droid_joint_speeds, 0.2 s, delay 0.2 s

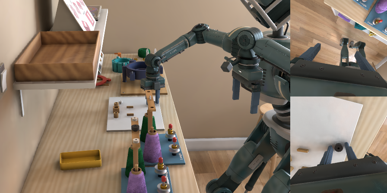R joints 89 82 -107 101 -94 72 -81, 387 -455 25, 0 0 -100, -98 -19 0, 39. L joints 127 71 -92 125 -61 109 -122, 307 286 301, 0 0 -100, 0 -100 0, 110. Torso joints 338. Base. Camera 964 1445 830, -25 -90 -36, -96 27 0

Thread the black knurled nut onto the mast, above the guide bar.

[0.00, 0.00, 0.00, 0.00, 0.00, 0.00, 0.00, 0.85, 0.00, 0.00, 0.00, 0.00, 0.00, 0.00, 0.00, 0.00, 0.000, 0.000, 0.000, 0.00]
